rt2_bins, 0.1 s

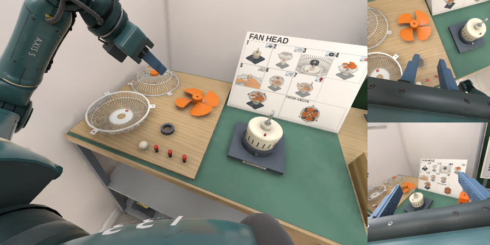R 336 -330 1255, 86 50 -7, 50 -86 8, 110. L 437 245 1154, 55 -28 -79, -51 -86 -5, 37. Base. Head 23 45. Camera 104 32 1342, 66 28 -70, 39 -92 0

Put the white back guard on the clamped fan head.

0 128 128 128 128 128 128 0 130 137 110 143 136 141 176 128 128 128 128 128
